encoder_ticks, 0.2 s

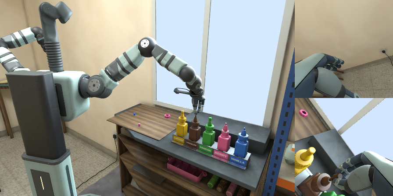R joints 156 43 -94 87 -66 -15 -33, 229 -668 207, 0 0 -100, 95 -31 0, 7, tips 12 27 105, 20 47 106, 5 47 105, -8 35 50. L joints 170 53 47 109 81 -17 -35, 441 330 394, 0 0 -100, -99 -17 0, 81, tips 13 10 103, 18 -89 104, 3 -89 105, -11 -90 102. Torso joints 703. Base. Camera -721 -682 593, 91 26 -32, 27 -96 -2
3826,2540,974,3043,1302,1882,1676,7,12,27,105,20,47,106,5,47,105,-8,35,50,3978,2655,2587,3288,2970,1857,1650,81,13,10,103,18,-89,104,3,-89,105,-11,-90,102,703,0,0,2048

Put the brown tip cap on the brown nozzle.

3826,2537,971,3049,1300,1883,1673,0,13,34,103,19,43,105,5,46,105,-8,35,50,3978,2655,2587,3288,2970,1857,1650,81,13,10,103,18,-89,104,3,-89,105,-11,-90,102,703,0,0,2048
